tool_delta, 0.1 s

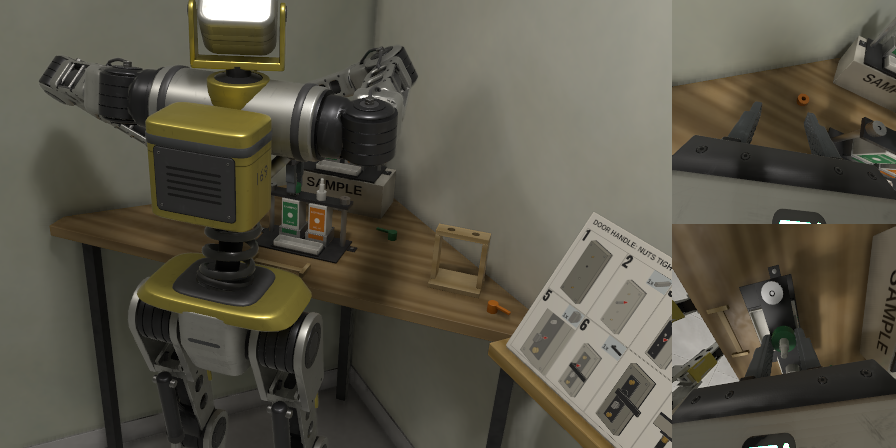R -66 708 1591, 0 100 0, 34 0 94, 31. L -271 710 1606, 7 62 78, 100 0 -9, 60. Base. Camera 848, 2 45 89, 100 -5 0

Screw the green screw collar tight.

R500500500500500465515 L500500500 B500500500
